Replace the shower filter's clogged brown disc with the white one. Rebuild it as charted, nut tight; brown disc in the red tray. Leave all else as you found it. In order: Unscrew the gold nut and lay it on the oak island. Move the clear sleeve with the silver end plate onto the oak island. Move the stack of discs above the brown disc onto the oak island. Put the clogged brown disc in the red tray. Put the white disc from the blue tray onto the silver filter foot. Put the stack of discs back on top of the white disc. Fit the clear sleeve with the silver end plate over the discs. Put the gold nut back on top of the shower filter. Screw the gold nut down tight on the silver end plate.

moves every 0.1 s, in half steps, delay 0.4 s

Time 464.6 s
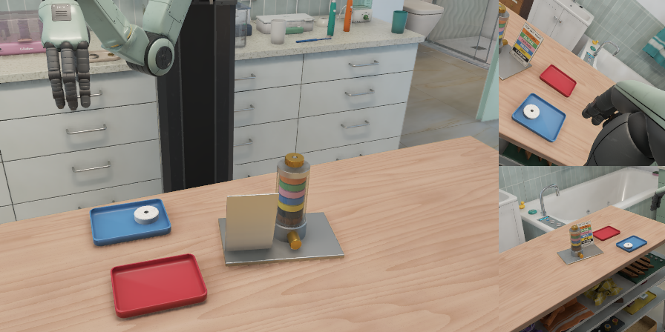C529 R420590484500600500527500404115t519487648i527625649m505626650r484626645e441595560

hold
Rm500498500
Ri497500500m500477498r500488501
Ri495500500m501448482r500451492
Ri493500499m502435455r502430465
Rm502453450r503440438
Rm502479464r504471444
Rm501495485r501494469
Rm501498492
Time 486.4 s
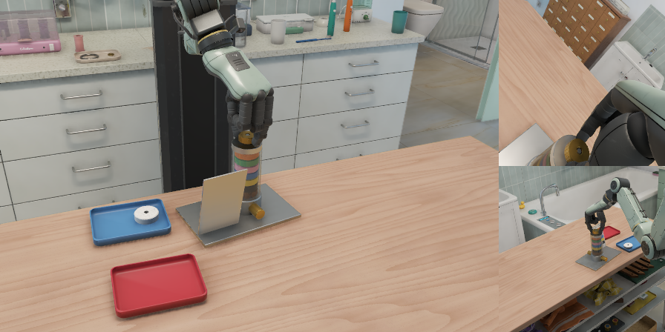C529 R503605466500600500569500428015t520531649i521578651m508552589r486548579e475583563

R512500487m500500496r500500497
R518498482t502516496i502486496m500500496r500500497
R521498479m500500496r500501497
R521500479m500500496r500501497
R520500481
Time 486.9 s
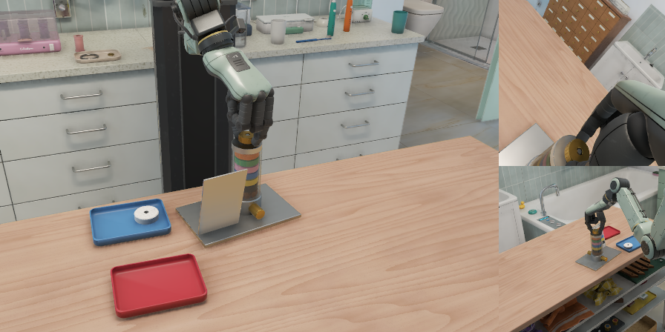C529 R503605465500600500569500428014t519531648i521576650m508552585r486548575e475582562

R518498482t500516496m500501497r500501497
R518498482
R518500480
R518500480m500501499r500502499
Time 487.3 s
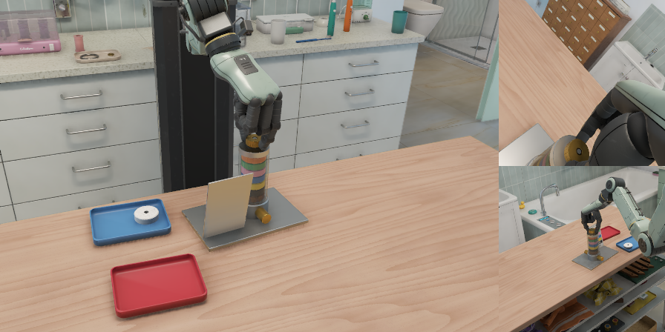C529 R507605461500600500569500428013t520532648i521576650m509552580r486549571e477581559

R518498482
R518500482
R518500482
R518498480
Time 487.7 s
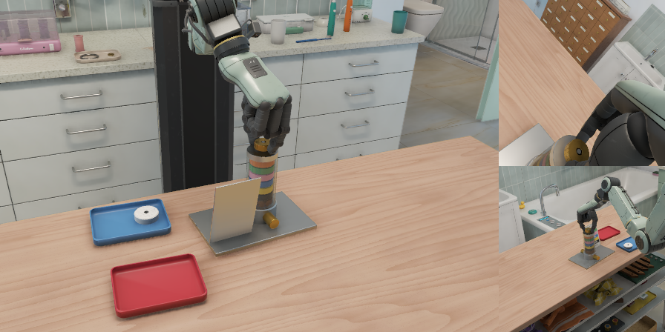C529 R511605458500600500569500428014t520532648i521576650m509553577r486550569e479579555

R518500480
R518500482
R518498482
R518500482
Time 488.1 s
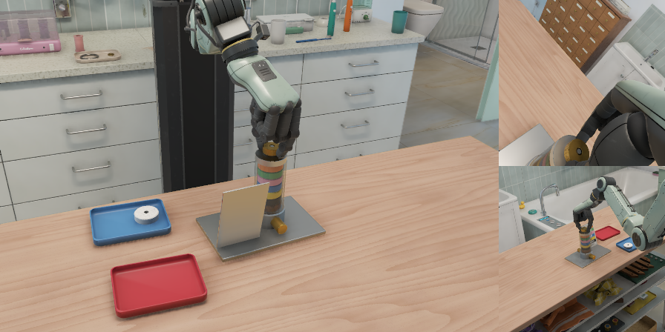C529 R515605454500600500569500428014t520532648i521576650m509554576r486552568e480577552

R518500482
R518498482
R518500480
R516500482
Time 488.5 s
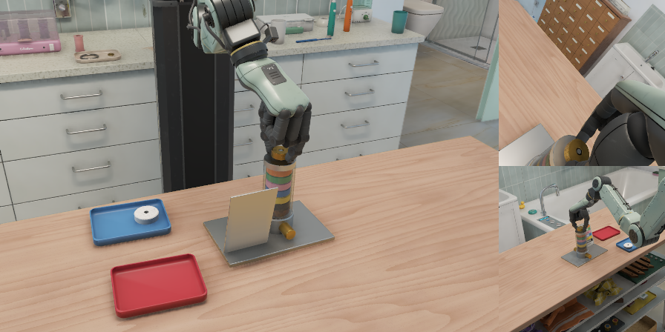C529 R519605449500600500569500428014t520532648i521576650m509554576r486552568e482574548

R509498490
hold
hold
R500500500498488499500
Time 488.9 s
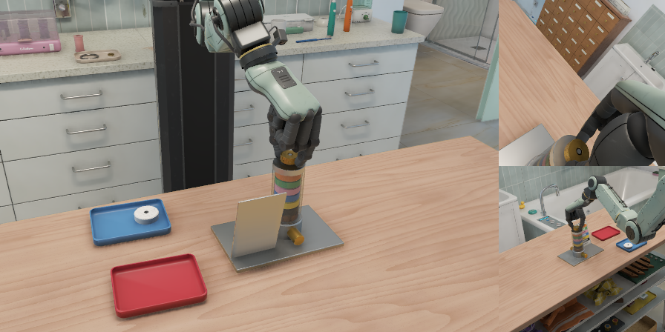C529 R522605445500600500569500428014t520532648i521576650m509554576r486552568e484572545

R502500501500474500500
R500500500500452500500
R500500500500434500500
R499500502500430500500
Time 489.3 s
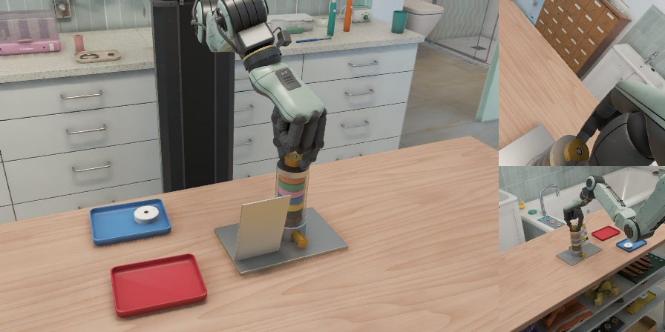C529 R524605444500600500569500428014t520532648i521576650m509554576r486552568e485571544

R499500502500430500500
R499500502502438499500
R499500502502450499500
R499498502500456500500
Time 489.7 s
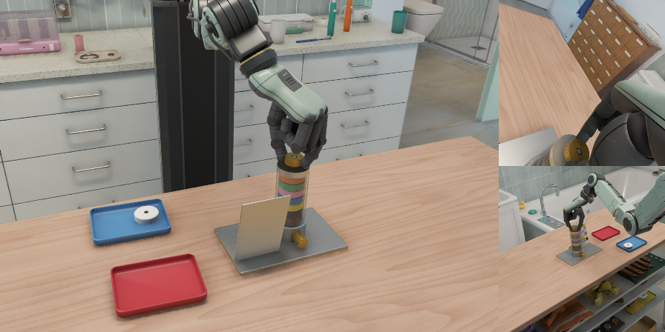C529 R524605444500600499589500455014t520532648i521576650m509554576r486552568e483565537

R500500500500458500500t500515496i502486496
R500500500500466500500
R500500500500476500500
R500500500500486500500
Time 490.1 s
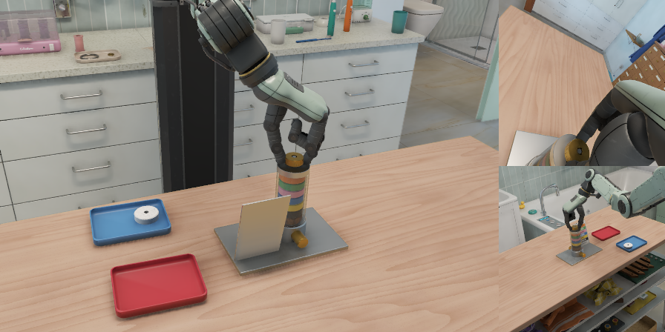C529 R524605444500600500600500501014t520532648i521577650m509554576r486552568e483551524

hold
hold
Rt500511497i502489497
R500500500500502500500t500504499i501496499
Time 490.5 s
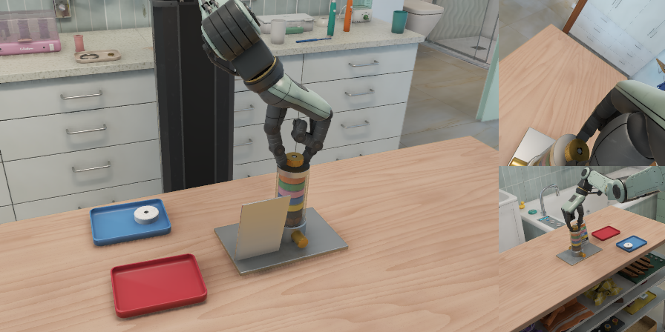C529 R524605445501600500596500527014t520532648i521577650m509554576r486552568e485538516

R500500500500504500500t500499500i500501500
R500500500500506500500
R500500500500508500500
R500500500500514500500t500499500i500501500
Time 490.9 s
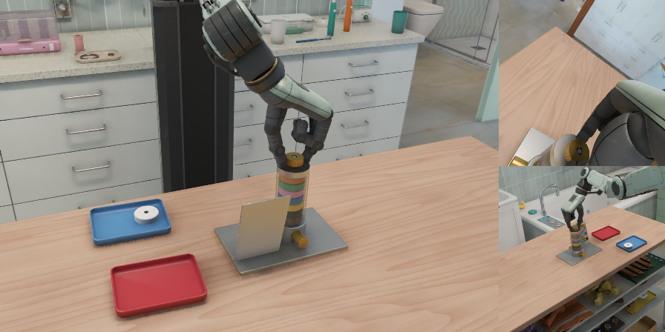C529 R524605445500600500596500529014t520532648i521577650m509554576r486552568e485537515

R500500500500526500500t500498500i499502500
R500500500500538500500t501495500i499507500m500499503r500499503
R500500500500542500500i499507499m500498508r500497507
R500500500500542500500t500498500i499504499m500498509r500497508
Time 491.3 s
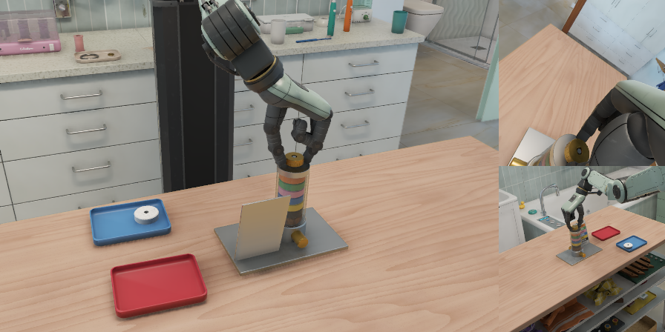C529 R524605445500600500597500523017t519530648i521579650m509554576r486552568e485540517

R500500500500550500500i500501500m499499508r500498507
R500502500500560500500t499502500m499501506r500500505
R500502500500568500500i500499500m500500503r500500503
R500500500500572500500t500501500m500501502
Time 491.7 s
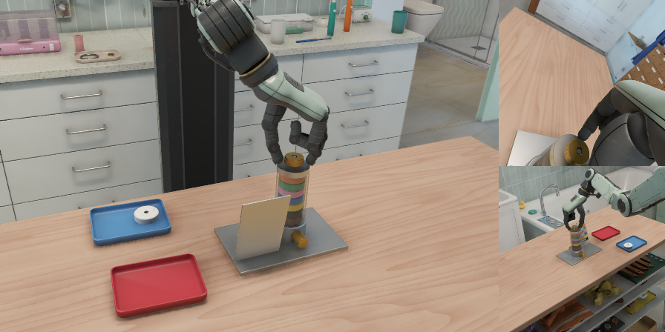C529 R524605444500600500600500495024t520526648i520585650m509552581r486550573e483552525

R500500500499572502500i500499500r500500501
R500500500499570502500m500501501
R500500500499570502500m500500501
R500502500499570502500
